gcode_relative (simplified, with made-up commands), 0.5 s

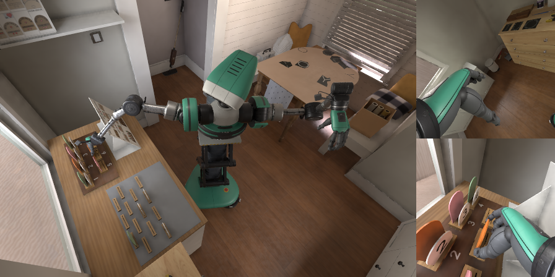R -21 -877 110, 17 -30 -94, -87 -50 0, 50, tips 15 2 124, 15 90 126, 6 44 67, -10 41 59, -22 40 54. L 343 393 591, 0 0 -100, -100 0 0, 96, tips 15 12 123, 21 -106 124, 4 -106 125, -13 -107 122, -28 -104 102. Base. Camera 824 -246 1268, -60 12 -79, 12 99 6

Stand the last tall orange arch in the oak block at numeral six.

T1 G91 G1 X0.0 Y0.0 Z0.0 A0.0 B0.0 C0.0 S58.2
T1 M100 (thumb) 0.0 -8.9 0.1
T1 M100 (index) -0.1 8.9 0.1
T1 M100 (ring) 0.1 -0.1 1.4
T1 M100 (little) -0.3 0.0 0.9
